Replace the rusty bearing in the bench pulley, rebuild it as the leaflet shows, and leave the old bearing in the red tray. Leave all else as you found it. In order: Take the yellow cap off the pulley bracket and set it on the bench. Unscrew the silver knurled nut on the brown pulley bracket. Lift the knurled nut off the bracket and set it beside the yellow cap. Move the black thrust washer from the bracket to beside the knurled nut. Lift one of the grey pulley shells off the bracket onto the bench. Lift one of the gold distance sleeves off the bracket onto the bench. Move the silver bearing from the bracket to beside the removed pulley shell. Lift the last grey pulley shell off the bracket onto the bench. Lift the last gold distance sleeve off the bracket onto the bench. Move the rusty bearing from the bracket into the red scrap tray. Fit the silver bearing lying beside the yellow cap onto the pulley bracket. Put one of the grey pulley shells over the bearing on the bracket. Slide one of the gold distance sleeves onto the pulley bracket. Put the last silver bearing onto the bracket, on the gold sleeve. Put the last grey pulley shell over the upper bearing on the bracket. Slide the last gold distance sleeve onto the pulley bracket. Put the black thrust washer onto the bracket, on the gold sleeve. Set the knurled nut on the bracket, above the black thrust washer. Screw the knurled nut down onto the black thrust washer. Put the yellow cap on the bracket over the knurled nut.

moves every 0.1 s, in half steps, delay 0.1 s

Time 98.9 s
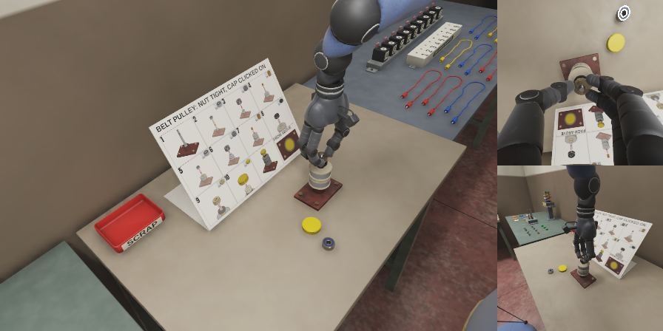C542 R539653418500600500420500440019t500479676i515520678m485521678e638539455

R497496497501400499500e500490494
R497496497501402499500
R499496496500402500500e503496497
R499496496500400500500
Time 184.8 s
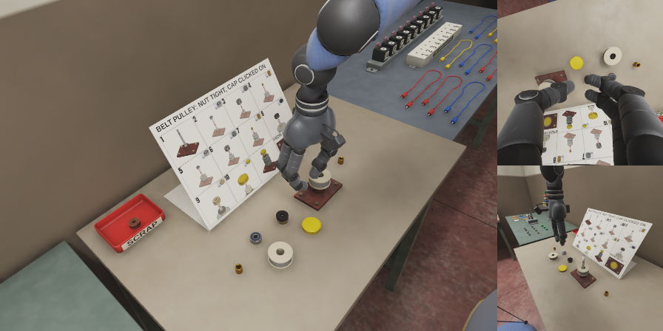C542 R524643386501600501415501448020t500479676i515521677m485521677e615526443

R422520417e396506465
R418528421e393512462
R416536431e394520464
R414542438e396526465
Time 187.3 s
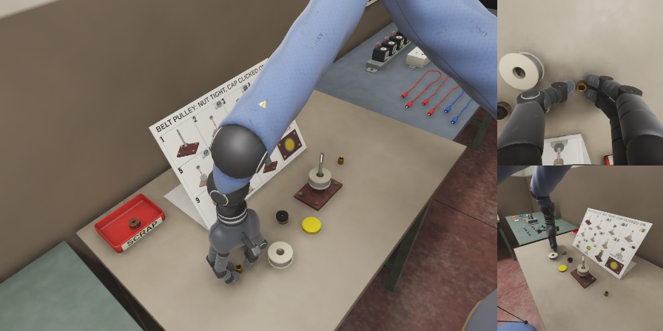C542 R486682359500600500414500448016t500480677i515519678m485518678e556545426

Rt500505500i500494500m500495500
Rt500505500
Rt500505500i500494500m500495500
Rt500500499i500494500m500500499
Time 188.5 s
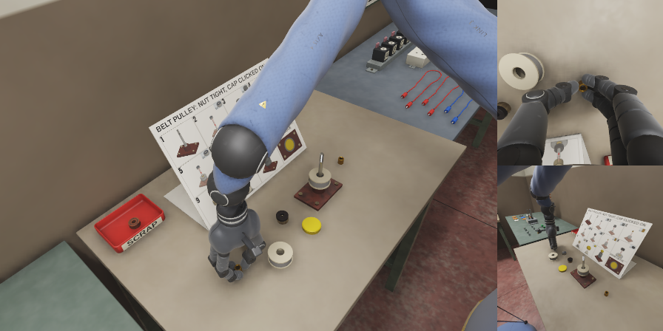C542 R486682359500600500414500448004t500487677i515512678m485514678e556545426

R501480499
R501458499
R507428505e535460500
R514408512e551448503
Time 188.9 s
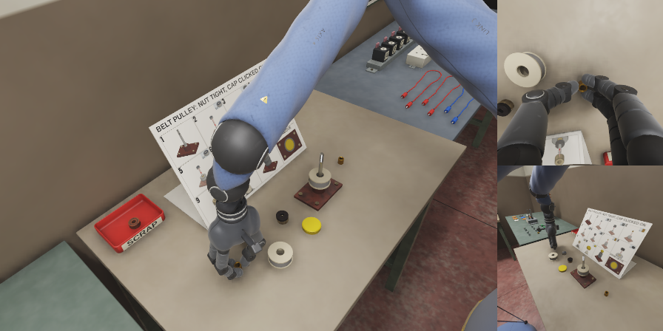C542 R486679359500600500415500448004t500487677i515512678m485513678e557543426

R524400524e566448510
R534406534e576452518
R543416547t500507497i500495498m500495498e584460524
R550424558i500494498m500494498e589466530
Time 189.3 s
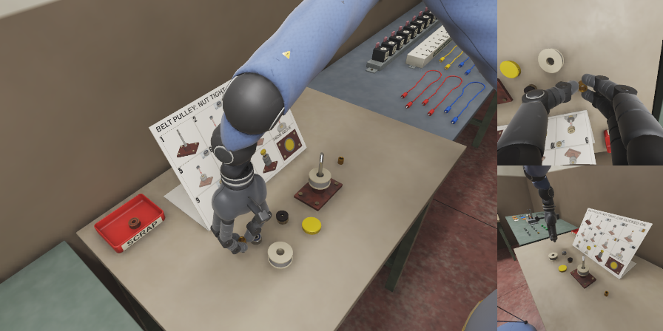C542 R491660364499600500415499448004t500487677i515512678m485513678e571531427

R558434564e593474534
R563442567e594480536
R564454571e594488536
R567464574e594494536
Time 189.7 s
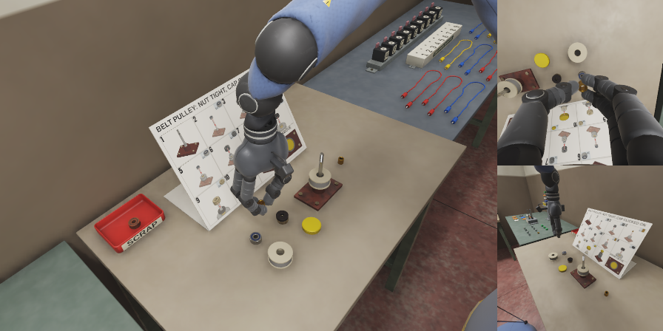C542 R503645377499600500414499448003t500487676i515511678m485513678e592525434

R567472577e597502536
R570476577e597508536
R570484577e595512533
R571490579e593516532
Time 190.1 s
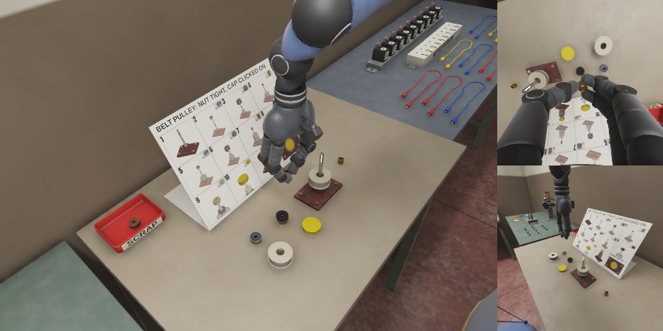C542 R517639393499600499415499448003t500487676i515511678m485513678e613525442

R572500580e592524533
R570504577e586530533
R560516567e572532529
R548524553e554532524
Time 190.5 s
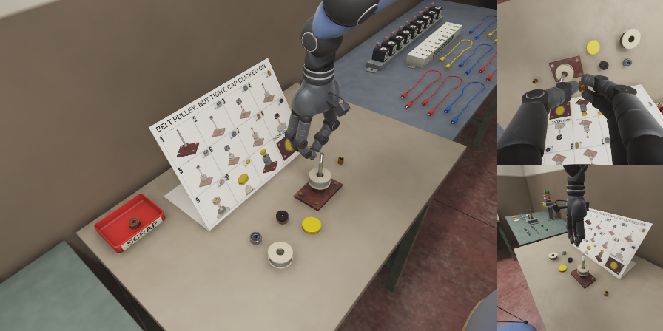C542 R533639410499600499415499448003t500487676i515511678m485513678e634529448

R528524531
R512518513t500506497i500496498m500495498
R503510500t500505498i500497499m500496498
R500504497
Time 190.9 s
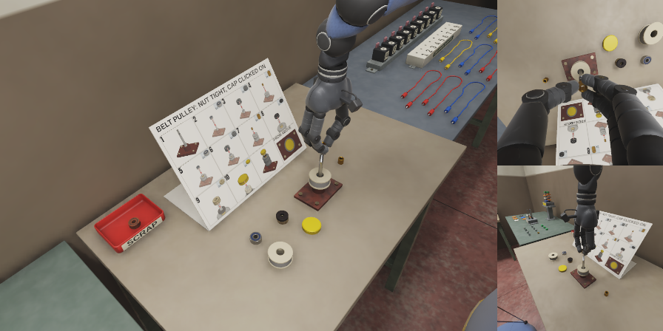C542 R540644418500600499415499448003t500487676i515511678m485513678e641534452

R500500497
hold
R500498497
hold
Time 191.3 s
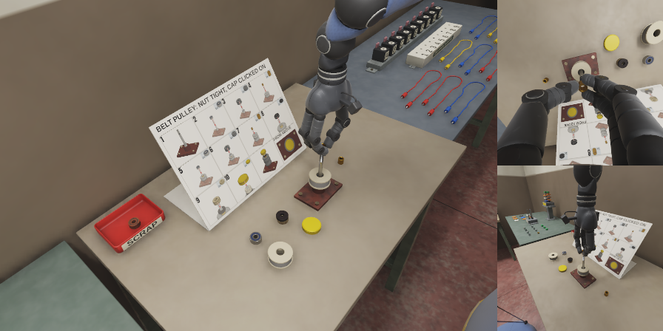C542 R540645418500600500414500448003t500487676i515512678m485514678e641535452

R500498497
R502504496
R503512497
R503518497
R500526497
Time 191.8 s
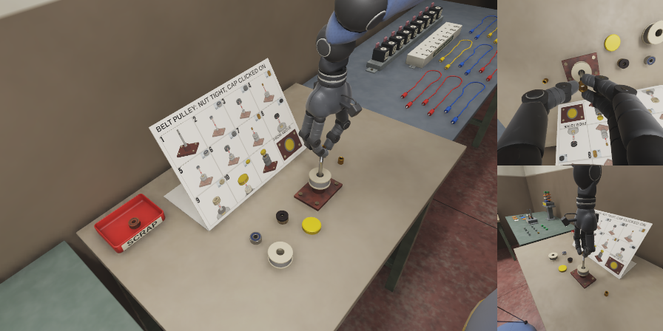C542 R540647419500600500414500448003t500487676i515512678m485514678e641535453

R500542497e489520512
R500558497e485526516
R500562497e483532520
R500558497t500506497i500495498m500495498e485534519
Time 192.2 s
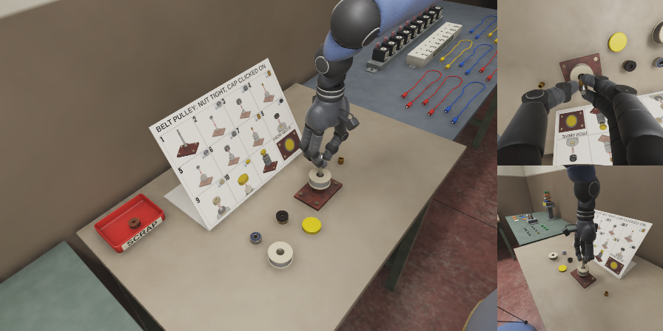C542 R540657418500600500415500448003t500487676i515512678m485514678e638539455

R500540497t500507497m500494498
R502522496
R502508496t500502499i500499499m500497499
R500504497t500495500i500505500m500503500
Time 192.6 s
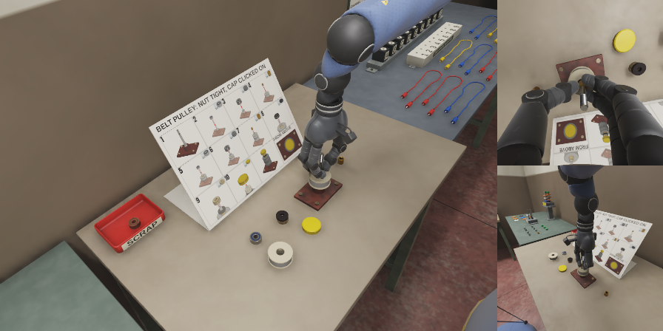C542 R540665418500600500415500448003t500487676i515511678m485514678e635543457

Rt500491500i500509500m500507500
Rt500491500i500510500m500508500
Rm500507500
Ri500503500m500503500
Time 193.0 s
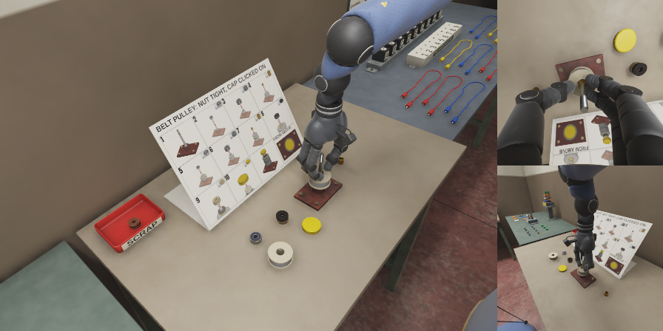C542 R540666419500600500415500448019t500478676i515520678m485520678e635544458

R500494497t500495500i500505500m500504500
R500478497t500492500i500508500m500508500
R502458496
R502434496e522474486
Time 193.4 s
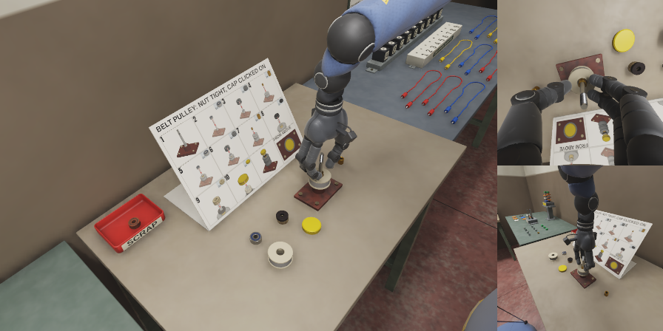C542 R540663419500600500415500448032t500472676i515526678m485526678e636543458

R500420497e525466480
R499422496e521468481
R496436493e512476484
R484452482
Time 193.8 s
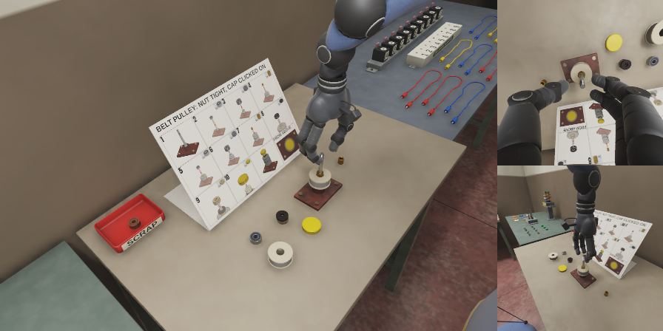C542 R540647418499600500415499448038t500469676i515529678m485530678e641535453

R466468466
R440478446
R427488431e412474474
R420500424e404478471
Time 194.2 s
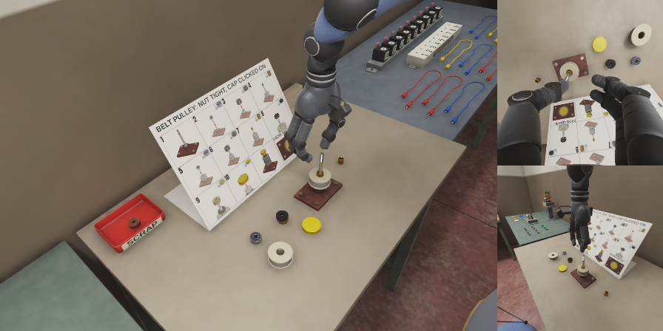C542 R531642411500600500415500448038t500469676i515529678m485530678e633531450

R420508424e402488472
R423518427e401500477
R424526428e401506477
R427540431e400516479
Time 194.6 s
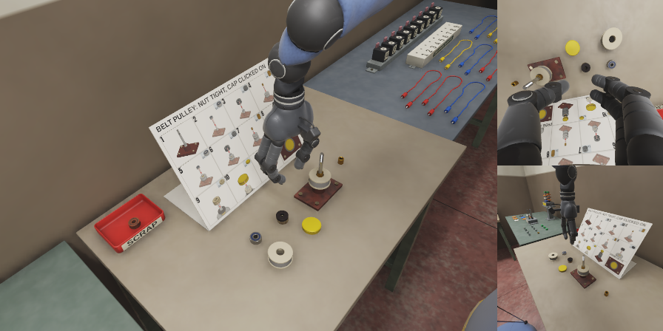C542 R514645396501600500414501448038t500469676i515530678m485530678e611527443

R432550434e405524481
R441564443e410534487
R450576454e415544493
R465580467e433548501
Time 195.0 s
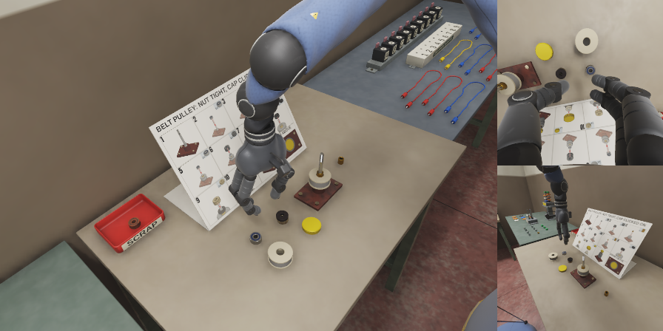C542 R500657383501600500414501448038t500469676i515530678m485530678e589530437

R481574479e453546508
R495552491
R500528497
R501512499
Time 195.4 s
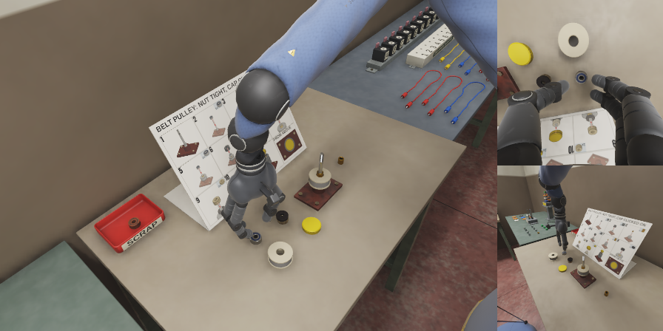C542 R496671380501600500415500448038t500469676i515530678m485530678e577538437

R500506497
hold
hold
hold
R500512497
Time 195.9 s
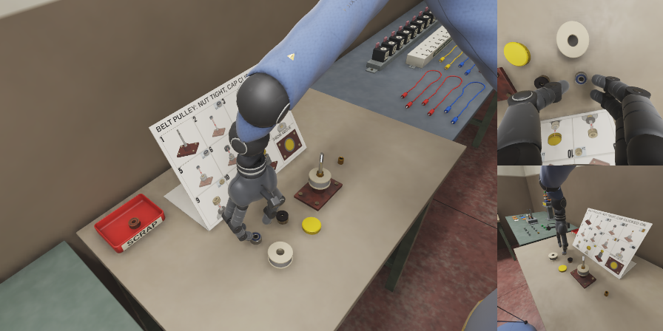C542 R496672380500600500415500448038t500469676i515530678m485530678e577540438

R500528497
R500540497
R500540497e483526508
R502530496e488518505
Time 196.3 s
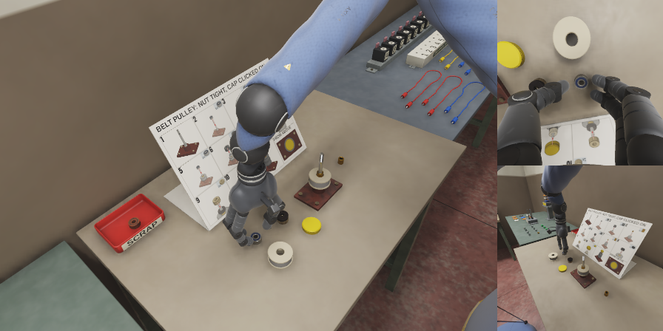C542 R496679380500600500414500448038t500469676i515530678m485530678e574543439

R502516496t500503500i500497500m500496500
R501508499t500504500i500496500
Rt500501500i500500501m500499500
R500500497t500502500i500498500m500498500
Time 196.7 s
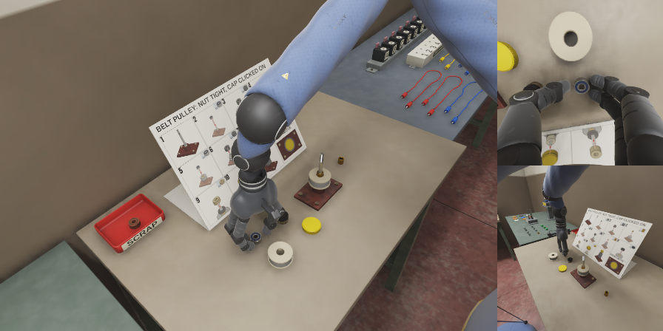C542 R496682380500600500414500448032t500472676i515527678m485527678e573546439

Rt500502500i500497500m500497500
Rt500504500i500495500m500496500
Rt500504500i500495500m500496500
Rt500504500i500495500m500496500
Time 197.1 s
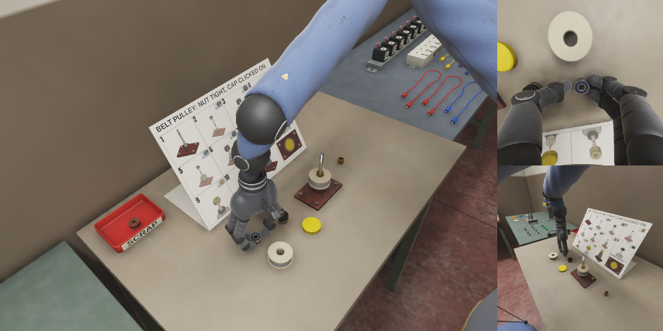C542 R496683380500600500414500448027t500475676i515524678m485524678e573546439

Rt500504500i500495500m500496500
Rt500501500m500499500
Rt500502499i500499499m500498499
Rt500504498i500497498m500496498
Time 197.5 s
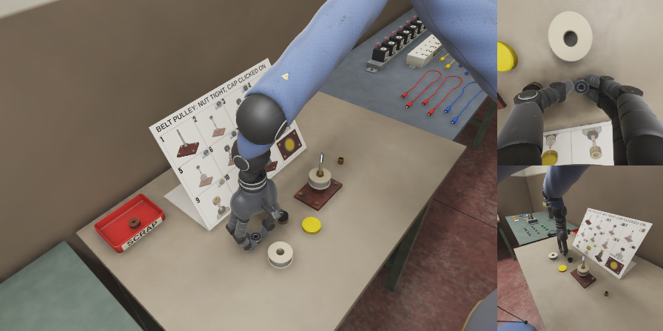C542 R496682380500600500414500448022t500477676i515520678m485522678e573546439

Rt500506498m500495498
Rt500506498i500496499
hold
hold
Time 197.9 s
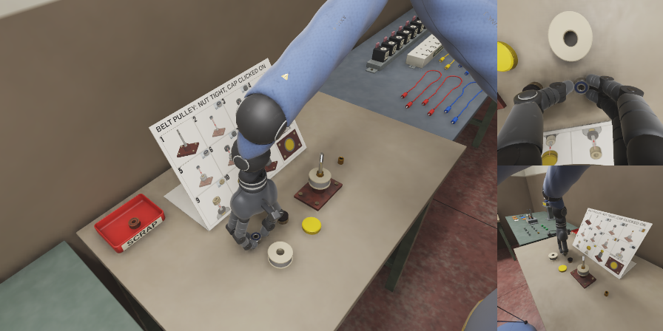C542 R496683380500600500414500448020t500478676i515519677m485522677e573546439

R500478497i500497499
R501456499
R507428502e534462496
R514408509e550450495
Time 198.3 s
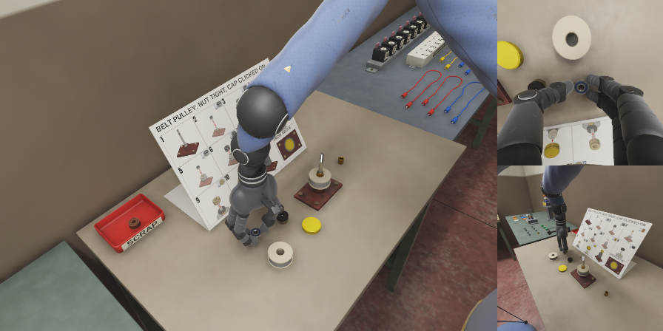C542 R496677380500600500415500448020t500478676i515519677m485522677e574544439

R525398518e568448501
R535402530t500507498i500496499m500494499e577454508
R548412541t500508497i500495498e586462514
R556422550m500493498e593470519
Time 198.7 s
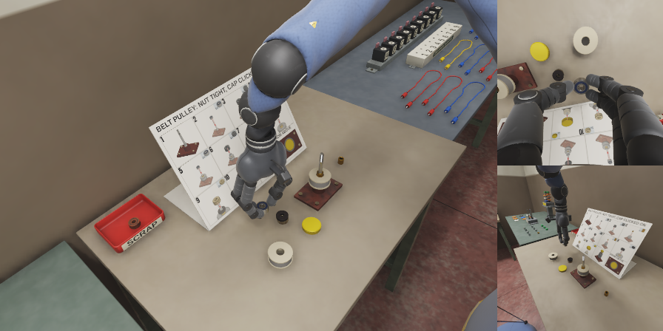C542 R502657385499600500415499448020t500478676i515519677m485522678e588533439

R564436556t500508497i500494498e598482522
R569446562e599488523
R575458565e601496525
R576468566e601504528
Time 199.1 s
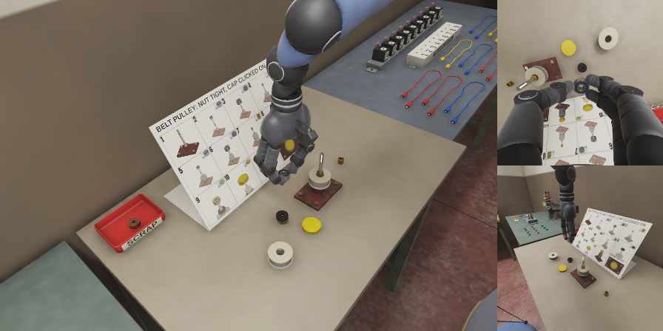C542 R516644398499600500415499448019t500478676i515519677m485521678e610528443

R579480569e598514528
R579490569e598520528
R572504562e585526526
R558514550
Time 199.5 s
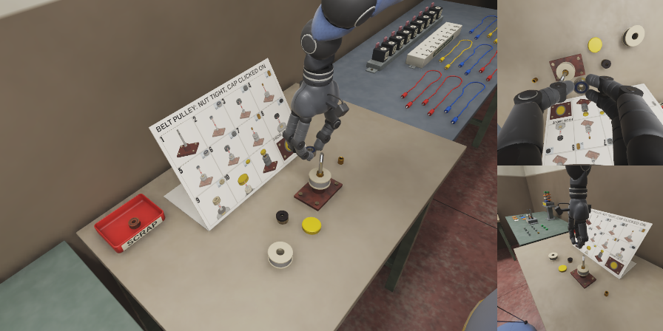C542 R533641412499600499415499448019t500478676i515519677m485521678e632530448

R537518532
R515514513
R503510500t500507498i500496499
R500504497t500505499i500497500m500495499
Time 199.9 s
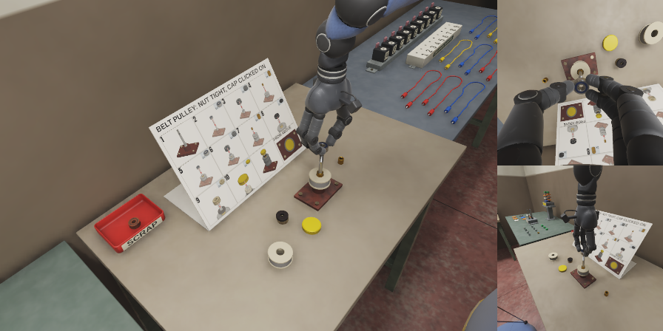C542 R539645418500600499415499448019t500478676i515519677m485521678e641534452

hold
hold
Ri500497499
hold
R500498497
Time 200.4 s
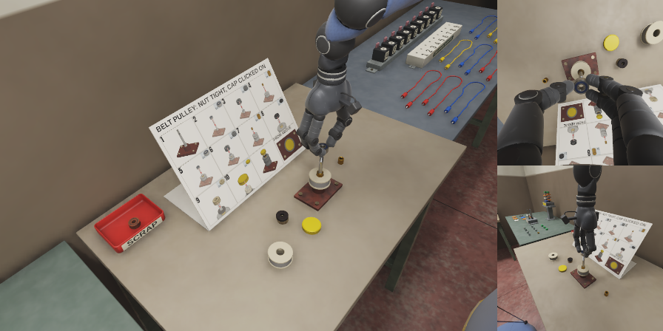C542 R540645418500600500414500448020t500478676i515519678m485521678e641535452

R500506494
R500516494
R499526496
R500534497e491516511
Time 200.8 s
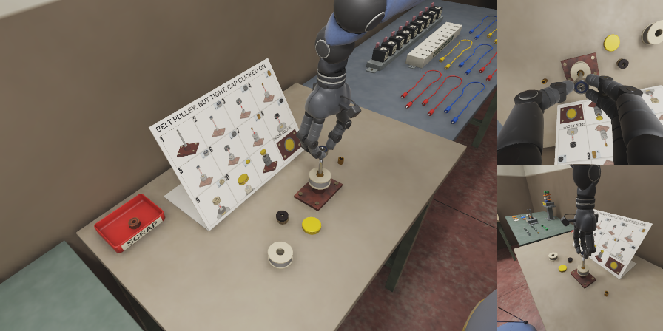C542 R539648418500600500415500448020t500478676i515519678m485521678e640535453

R500552497e488524514
R500564497e485532519
R500554497
R500532497t500505498i500498499m500496498
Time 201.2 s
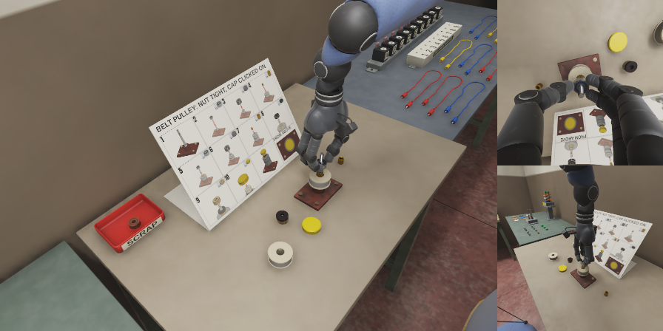C542 R539660418500600500415500448020t500478676i515519678m485521678e637540455

R502516496t500502500i500499500m500499500
R500506497t500499500i500501500m500501500
R500500497t500498500i500502500m500502500
Rt500497500i500504500m500504500
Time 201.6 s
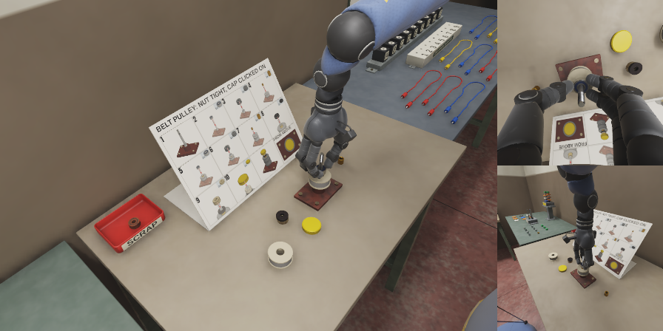C542 R539663418500600500415500448022t500477677i515520678m485522678e635542457

Rt500496500i500505500m500505500
Rt500493500i500508500m500506500
Rt500495500
hold
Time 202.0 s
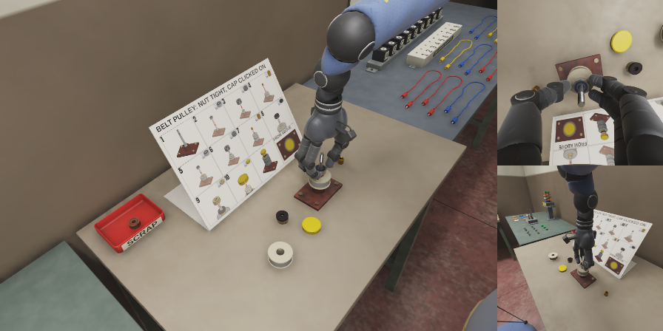C542 R539663418500600500415500448033t500471677i515526678m485528678e635542457

R500490497t500496500i500505500m500504500
R500472497t500488500i500513500m500512500
R500450497t500485500i500515500m500515500
R502428496e522470483
